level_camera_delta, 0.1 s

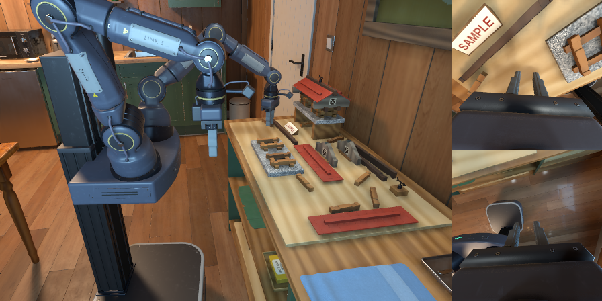R -36 327 678, 0 100 0, 2 0 -100, 29. L 204 524 1359, 0 100 0, -51 0 -86, 26. Base. Camera 610, -1 44 90, 100 1 0

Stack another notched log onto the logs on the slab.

R500500500500500500500 L503501545500520500500
